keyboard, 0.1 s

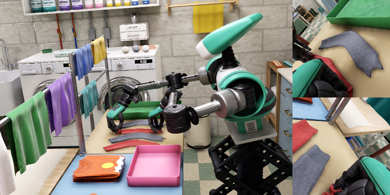R -202 656 1621, 0 100 -1, -90 0 -44, 0, tips 15 35 124, 24 46 124, 3 46 124, -12 47 122, -28 49 109. L 13 656 1612, 0 100 0, 86 -1 -52, 0, tips 14 -40 125, 18 -53 126, 3 -49 126, -12 -47 122, -28 -49 109. Base. Camera 675, -2 29 96, 100 8 0

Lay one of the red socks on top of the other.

R> d2 r6 w1 L> a3 r5 w2
